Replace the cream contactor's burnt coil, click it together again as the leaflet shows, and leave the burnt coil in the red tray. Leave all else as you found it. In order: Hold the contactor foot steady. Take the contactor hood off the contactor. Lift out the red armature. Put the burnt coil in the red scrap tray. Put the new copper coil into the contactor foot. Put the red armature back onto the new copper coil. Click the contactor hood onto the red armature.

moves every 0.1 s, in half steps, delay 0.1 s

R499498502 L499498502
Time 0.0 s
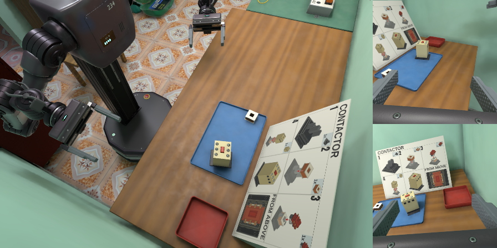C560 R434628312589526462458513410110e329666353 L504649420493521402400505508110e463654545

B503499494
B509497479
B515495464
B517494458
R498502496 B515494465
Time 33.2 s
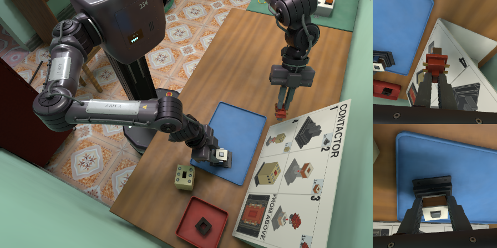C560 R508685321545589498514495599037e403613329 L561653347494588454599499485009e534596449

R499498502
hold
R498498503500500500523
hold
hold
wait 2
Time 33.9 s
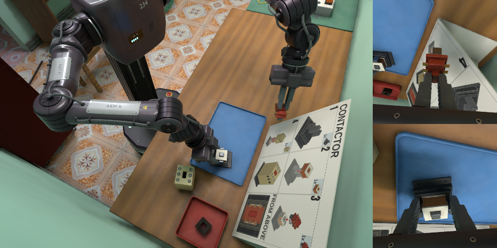C560 R508685321545589498514495599044e403613329 L561653347494588454599499485009e534596449

hold
hold
hold
R487474502e497484501 L475506491
R473450499500500500518 L450516478
R456440489 L429522467
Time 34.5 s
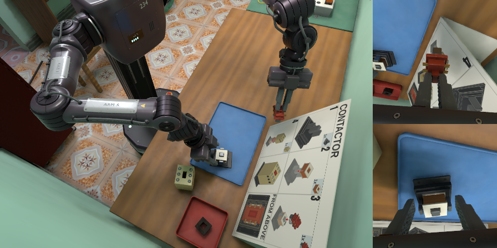C560 R507681321545589497514496599060e402612329 L558654345493588454599499485009e534596448

R440446475497500501500 L421524462
R431464460496500502500 L418526458
R423486454496500502500 L418528458
R418498451 L420528459498502499500
R421498453496500502500e441500506 L422526463
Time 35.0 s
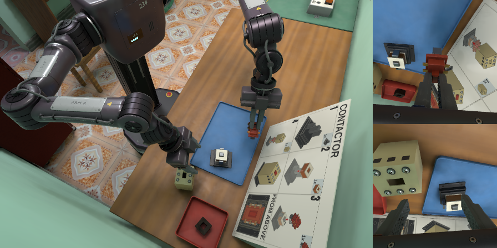C560 R489672311544590495515498599078e387608328 L536662333494588454599499485009e531601441

R434498462e459496507 L435520470
R452498475 L453514478
R475498488499502502500 L478506490
L493500500
R501498503
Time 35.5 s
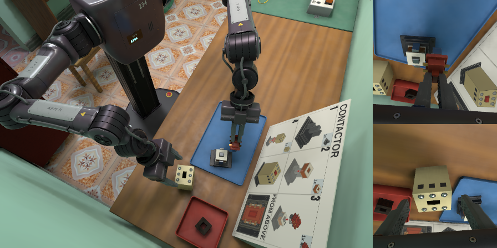C560 R475672303543590494515500599078e375609330 L523666326494588453599499484009e527604434

hold
hold
hold
L501498503
L502496504
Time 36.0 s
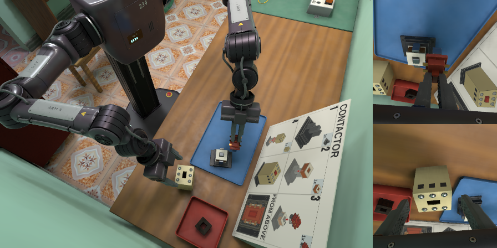C560 R475672303543590494515500599078e375608330 L523666326494588453599499484009e527604434

hold
hold
hold
L477502492
L455504479500498500500
L444504473
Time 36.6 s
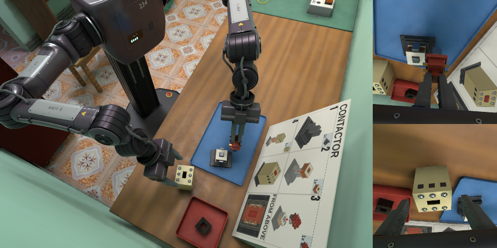C560 R476672303542590493515500599078e375608330 L522666325493588453599499484009e526604433

L451504477
L469512489
L491518500e492506491
L500516504
L501508505
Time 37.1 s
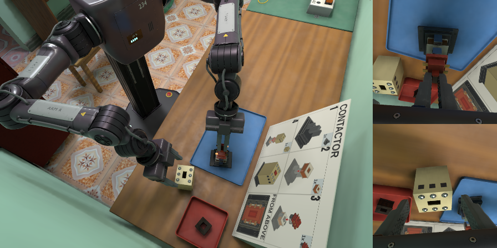C560 R475672303543590494515500599078e375608330 L512669320494588453599499485009e521605427

L500504504
hold
hold
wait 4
L501498505
hold
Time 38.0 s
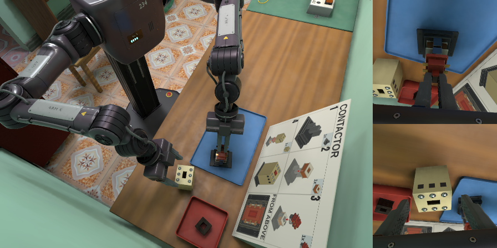C560 R475672303543590494515500599078e375608330 L512672320494588453599499485009e521606427

hold
hold
L500498504500500500517
hold
hold
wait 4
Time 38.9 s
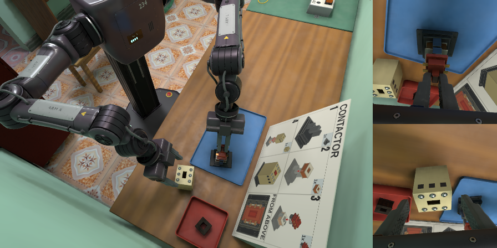C560 R475672303543590493515500599078e375608330 L512672320494588453599499485019e521606428

hold
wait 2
R519520499 L500476512
R535540495 L501454522500500500534
R537546496499498502500 L507448536
R529540498497498501460 L508460555
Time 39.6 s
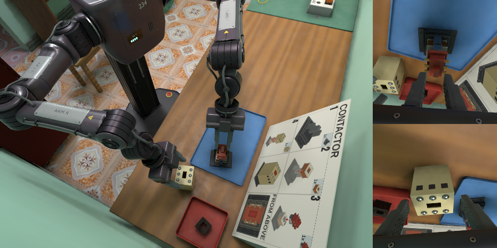C560 R479677302542590494515500599078e379610329 L512667322494588453599499485026e522603429

R517522503498500499460 L509482572
R503504502500500500460 L511504585501500503500
R501498503500500500500 L512514588e546510568
L511516585e538506566
R498498503500500500460 L509514569502500501500e529512554
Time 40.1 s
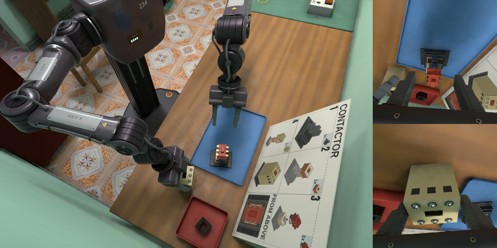C560 R483683301542591494515500599068e383611328 L515663341493588453599500485060e535603447

R498498503500500500490 L506510550e519512536
R499498502498500499490 L503504527e508504518
R499498502498500499490
R499498502500500500500
hold
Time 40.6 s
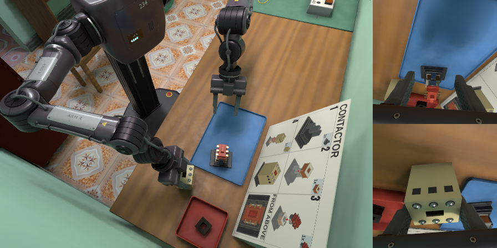C560 R483683302542590493515501599063e383612328 L517666352493588454599500485060e540604456

L501498503
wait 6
R501496503
hold
hold
R502470504
R509442505
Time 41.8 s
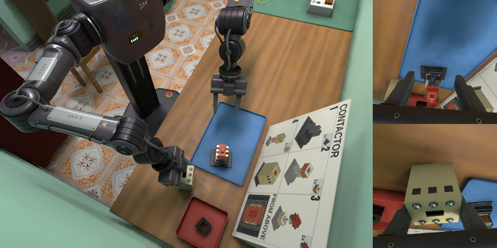C560 R483682302542591494515500599063e383612328 L517666352493589454599500485060e540604456

R524426507
R542420508e549462503
R555420508e566458505
R559426510e567466508
R551440511e561472510
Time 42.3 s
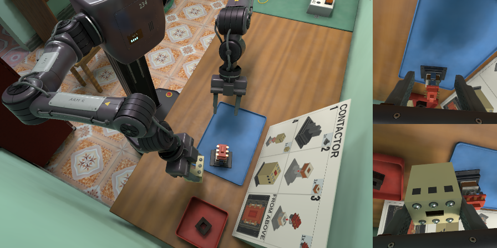C560 R494662303542590494515500599063e392603329 L517666352493589454599500485060e540604456

R537454507e550478510
R518474505e528488507
hold
hold
R499498502
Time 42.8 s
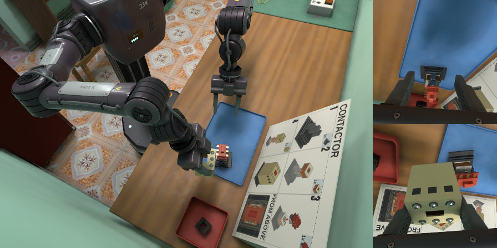C560 R500654304542590493515500599063e401598331 L517666352493589454599500485060e540604456

R503498506
R522500526
R541502549
R554502563500502500500
R557506565
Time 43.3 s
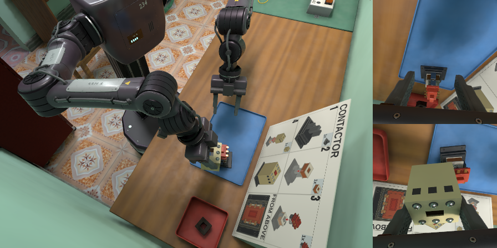C560 R507655310542590493515500599063e404599332 L517666352493589454599500485060e540604456

R545516554
R529528535
R511534518e513512501
R500538507
R497542501
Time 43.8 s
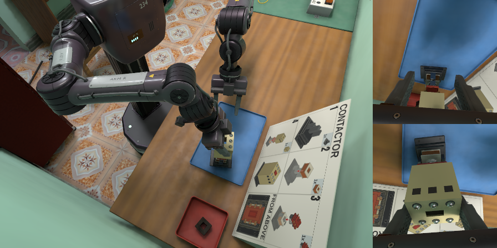C560 R516662320542590493516500599063e413601333 L517666352493589454599500485060e540604456

R497548501
R499552502
R499550502
R498540503
R496526502
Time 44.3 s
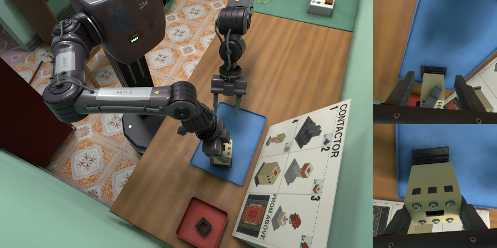C560 R516676320542590493515500599063e412607332 L517666352493589454599500485060e540604456

hold
hold
R499500502
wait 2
R499506502
R499514502
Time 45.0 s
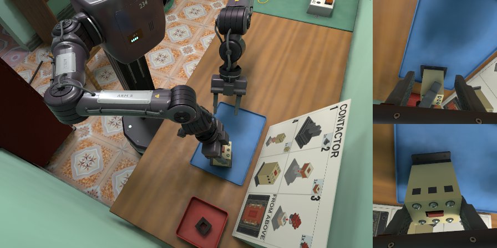C560 R516678320542590493515500599063e412609331 L517666352493589454599500485060e540604456

R499520502
R499526502
R499528502
hold
hold
R498514503
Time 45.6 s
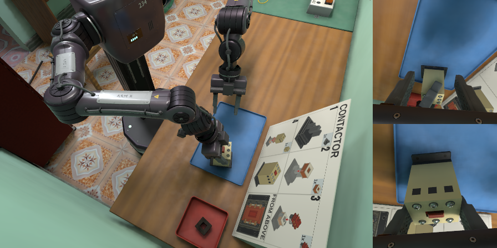C560 R516678320543590493515500599063e412609331 L517666352493589454599500485060e540604456

R498504503e503496502
R498494503e507486504
R498484503e511490504
R498482503
hold
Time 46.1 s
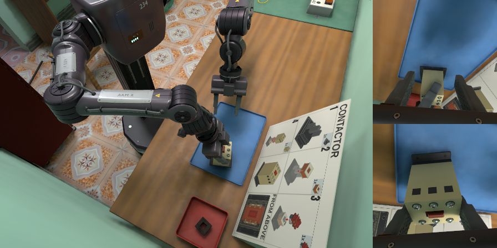C560 R516677320542591493515500599063e412608332 L517666352493589454599500485060e540604456

hold
hold
hold
R499502502
R499510502500500500520
R498508503
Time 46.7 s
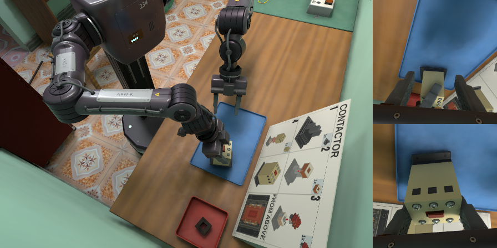C560 R516677320542590493515500599063e412608332 L517666352493589454599500485060e540604456

hold
hold
hold
hold
hold
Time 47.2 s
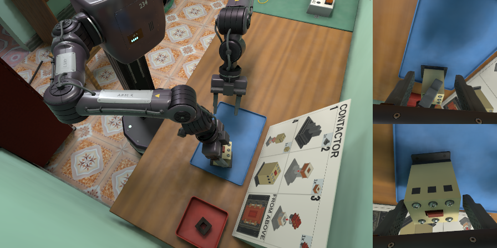C560 R516678320542590493515500599083e412608332 L517666352493589454599500485060e540604456

hold
hold
hold
R497500501
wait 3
R488472505
R478446506
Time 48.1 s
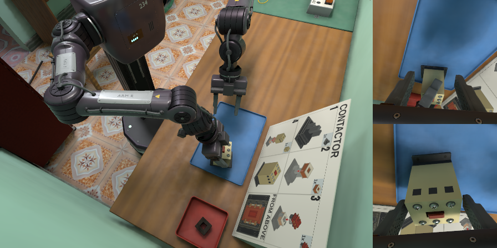C560 R516678320542590493515500599083e412608332 L517666352493589454599500485060e540604456

R461436508
R442442513
R425452515e435482493
R416462514e425488494
R426472513e435494497
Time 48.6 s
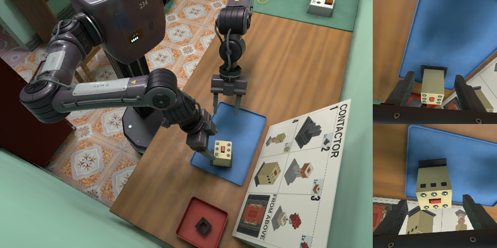C560 R503664322542590493516500599083e399603330 L517666352493589454599500485060e540604456

R446480510
R471490506
R491496504
hold
hold
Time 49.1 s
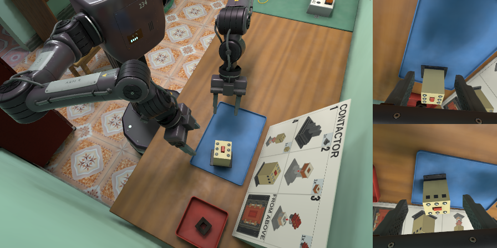C560 R491660324542590493515500599083e388602330 L517666352493589454599500485060e540604456

hold
hold
hold
hold
hold
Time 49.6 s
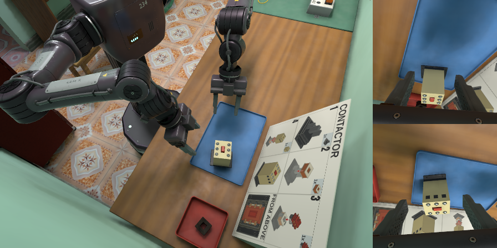C560 R491660324542590493515500599083e388602330 L517666352493589454599500485060e540604456

hold
hold
hold
